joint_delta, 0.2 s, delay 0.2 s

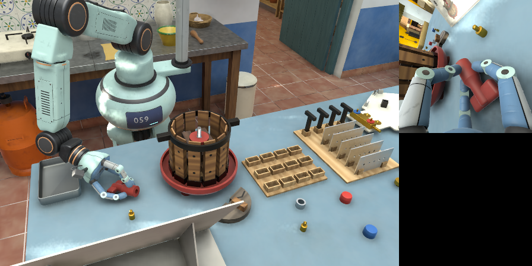R joints 41 51 110 88 71 14, 463 -140 29, 63 67 -40, -27 -30 -92, 25, tips 0 -16 143, 20 9 145, -21 10 146. Torso joints 280. Base. Camera 1129 -180 687, -75 29 -59, 36 93 1

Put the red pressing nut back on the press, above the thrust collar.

R502480508494501512482t500508496i476492487m525490486 B500500500
